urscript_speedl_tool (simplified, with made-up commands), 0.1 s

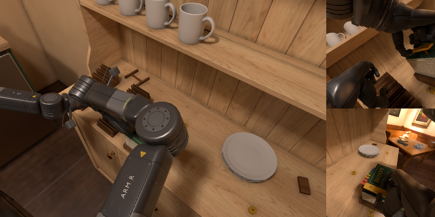R -75 602 446, 26 91 33, 78 0 -63, 6, tips 19 32 107, 18 60 108, 6 45 63, -10 43 56, -22 42 51. L -173 614 552, 55 76 33, -66 64 -39, 20, tips 17 -22 106, 17 -72 108, 6 -43 75, -10 -40 66, -21 -39 60. Base. Camera 726, 2 76 65, 100 -3 0

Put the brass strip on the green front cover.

right: speedl(in_tool([0.001, 0.001, 0.006, 0.00, 0.00, 0.00]), a=5)
right: rq_move(255)
right: set_thumb([0.000, 0.000, 0.000])
right: set_index([0.000, 0.000, 0.000])
right: set_middle([0.000, 0.000, 0.000])
right: set_ring([0.000, 0.000, 0.000])
right: set_little([0.000, 0.000, 0.000])
left: speedl(in_tool([0.000, 0.000, 0.000, 0.00, 0.00, 0.00]), a=5)
left: rq_move(201)
left: set_thumb([0.000, 0.000, 0.000])
left: set_index([0.000, 0.000, 0.000])
left: set_middle([0.000, 0.000, 0.000])
left: set_ring([0.000, 0.000, 0.000])
left: set_little([0.000, 0.000, 0.000])
set_base([0.000, 0.000, 0.00])
